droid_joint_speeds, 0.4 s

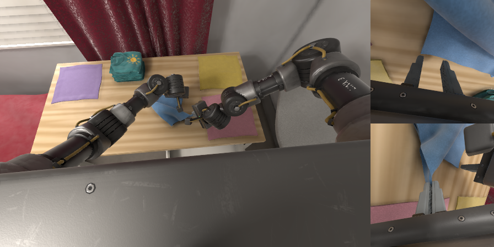R joints 68 23 -124 109 -18 -56 27, 458 -85 929, 50 27 -82, 72 38 57, 3. L joints 38 -2 -53 62 -35 -67 -102, 586 -12 896, 38 -5 -92, 13 99 1, 32. Torso joints 944. Base. Camera 109 -6 1616, 40 -4 -91, -9 -100 0

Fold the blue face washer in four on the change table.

[0.00, 0.00, 0.00, 0.00, 0.00, 0.00, 0.00, 0.96, 0.09, -0.07, -0.18, -0.21, 0.05, 0.10, -0.13, 0.71, 0.000, 0.000, 0.000, 0.000]
